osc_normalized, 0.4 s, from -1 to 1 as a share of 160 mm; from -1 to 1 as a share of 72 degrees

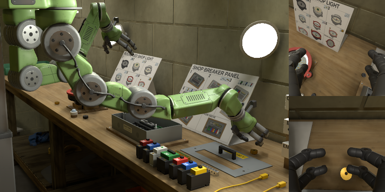R 784 -341 47, 68 2 -73, 3 -100 0, 37, tips 18 -27 130, 18 26 131, -18 26 131, -18 -27 131. L 592 364 334, 61 32 -72, 47 -88 0, 123, tips 18 70 147, 18 -70 147, -18 -70 147, -18 70 147. Base. Camera -336 -1344 544, 51 83 -22, 85 -53 0

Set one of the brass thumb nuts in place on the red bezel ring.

[-0.029, -0.079, -0.050, 0.000, 0.000, 0.000, 0.42, 0.000, 0.000, 0.000, 0.000, 0.000, 0.000, 0.000, 0.000, 0.000, 0.000, 0.000, 0.000, 0.001, 0.002, -0.001, 0.000, 0.000, 0.000, -0.96, 0.000, 0.000, 0.000, 0.000, 0.000, 0.000, 0.000, 0.000, 0.000, 0.000, 0.000, 0.000, 0.000, 0.000, 0.000]
